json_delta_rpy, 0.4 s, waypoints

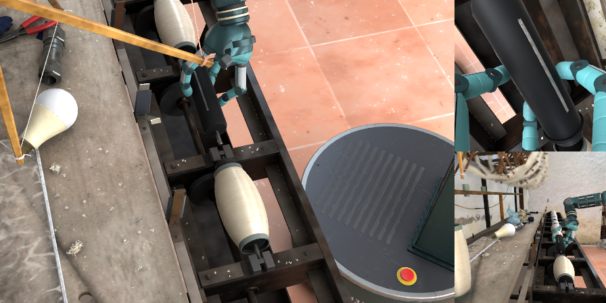R 419 293 728, 16 40 -90, 97 -21 8, 54, tips 0 -33 151, 36 21 152, -28 16 150. Camera -41 1169 1857, 25 -54 -80, -88 -47 4

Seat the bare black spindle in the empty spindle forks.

{"arm": {"position": {"x": 0.0, "y": 0.0, "z": -9.8}, "grip": 0.27, "thumb": {"thumb_x": 1.0, "thumb_y": 6.2, "thumb_z": -1.7}, "index": {"index_x": -17.9, "index_y": -17.0, "index_z": -7.0}, "middle": {"middle_x": 9.9, "middle_y": 5.0, "middle_z": -1.6}}}
